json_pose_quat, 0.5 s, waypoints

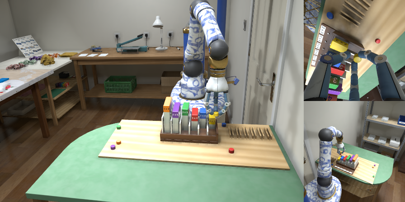R 480 112 141, 7 0 -100, 100 0 7, 23, tips 0 -19 147, 17 10 147, -17 10 147. Base. Camera 1473 51 596, -91 -19 -38, -18 98 -5
{"arm": {"position": [0.480, 0.112, 0.141], "rotation": [0.025, 0.707, 0.707, 0.025], "gripper": 0.023, "thumb": [0.000, -0.019, 0.147], "index": [0.017, 0.010, 0.147], "middle": [-0.017, 0.010, 0.147]}, "base": [0.000, 0.000, 0.000]}

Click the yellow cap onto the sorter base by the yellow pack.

{"arm": {"position": [0.376, 0.099, 0.119], "rotation": [0.037, 0.706, 0.706, 0.035], "gripper": 0.020, "thumb": [0.000, -0.019, 0.146], "index": [0.015, 0.009, 0.146], "middle": [-0.015, 0.009, 0.146]}}
